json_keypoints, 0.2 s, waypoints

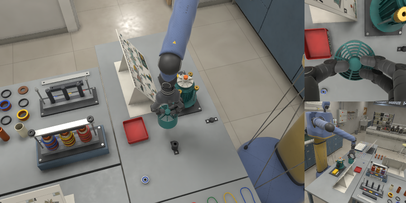R 767 -202 177, -4 0 -100, -99 10 4, 21, tips 0 -24 159, 15 19 160, -15 19 160. Base. Camera 1033 484 1357, -15 -54 -83, -96 27 0
{"arm": {"points": [772.5, -201.5, 296.5, 787.5, -204.0, 175.7, 747.0, -200.0, 177.5], "thumb": [0.0, -24.0, 159.3], "index": [15.2, 19.2, 160.5], "middle": [-15.2, 19.3, 160.3]}, "base": [0.0, 0.0, 0.000]}

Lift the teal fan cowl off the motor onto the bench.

{"arm": {"points": [774.5, -197.8, 245.2, 783.9, -199.0, 124.9, 757.7, -198.0, 125.7], "thumb": [0.0, -12.9, 153.2], "index": [15.2, 11.1, 156.7], "middle": [-15.2, 10.4, 155.5]}}
